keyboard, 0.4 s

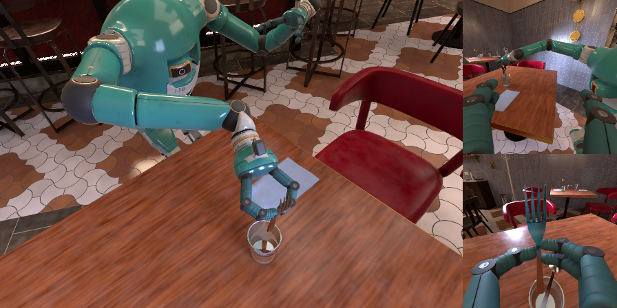R 58 436 235, 32 33 -89, -94 -3 -35, 3, tips 0 -12 129, 12 8 130, -12 9 131. L 134 368 882, -61 7 -79, -79 1 61, 126, tips 0 75 145, 12 -74 147, -12 -74 147. Camera 659, -5 74 67, 100 7 0

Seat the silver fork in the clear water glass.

R> d3 f57 x3
